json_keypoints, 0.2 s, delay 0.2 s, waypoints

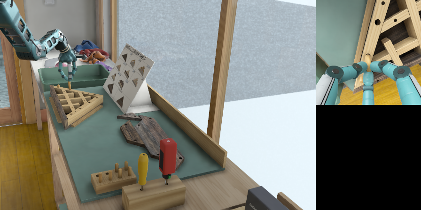R 396 429 128, -1 -4 -100, -87 -49 3, 6, tips 0 -11 152, 11 6 152, -9 5 152. Base. Camera 99 -1331 725, 39 83 -39, 91 -41 4
{"arm": {"points": [397.1, 434.5, 247.8, 407.7, 435.9, 127.6, 384.8, 423.0, 128.3], "thumb": [0.0, -10.9, 152.3], "index": [10.7, 6.2, 151.9], "middle": [-9.5, 5.5, 151.7]}, "base": [0.0, 0.0, 0.000]}

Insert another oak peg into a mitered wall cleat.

{"arm": {"points": [397.0, 434.9, 240.5, 404.8, 434.2, 120.3, 387.4, 424.4, 120.9], "thumb": [1.0, 1.3, 146.1], "index": [-3.4, -4.9, 142.8], "middle": [2.9, -1.8, 144.4]}, "base": [0.0, 0.0, 0.001]}
